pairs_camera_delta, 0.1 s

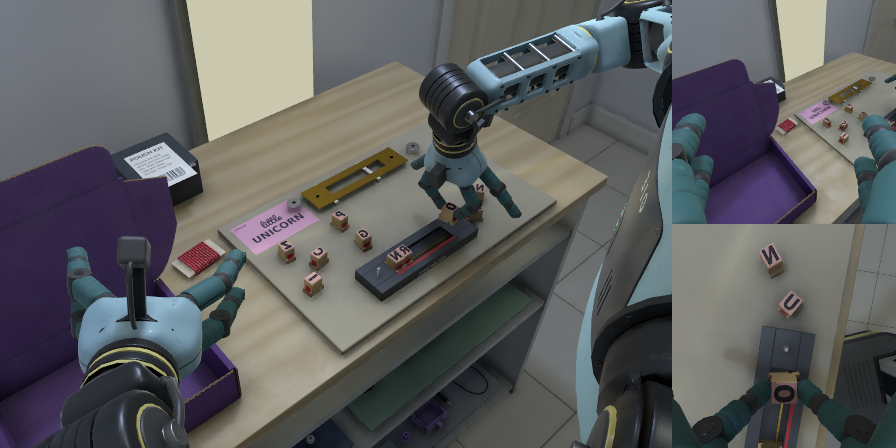R 189 -39 963, 18 55 82, 76 45 -47, 112, tips 19 -89 118, 19 89 118, -19 16 131, -19 -16 131. L -153 48 533, -15 -39 91, 99 2 17, 112, tips 19 66 131, 19 -66 131, -19 -66 131, -19 66 131. Base. Camera 720, 1 -73 -68

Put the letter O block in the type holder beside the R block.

R: position x=-46 y=+32 z=-25 rotation rx=-0.1 ry=+5.9 rz=+5.4 thumb thumb_x=+0 thumb_y=+1 thumb_z=+0 index index_x=+0 index_y=-1 index_z=+0 middle middle_x=+0 middle_y=-13 middle_z=-5 ring ring_x=+0 ring_y=+13 ring_z=-5 | L: position x=+0 y=+0 z=+0 rotation rx=+0.1 ry=+0.0 rz=+0.0 | base forward=+0 left=+0 turn_left=+0.0
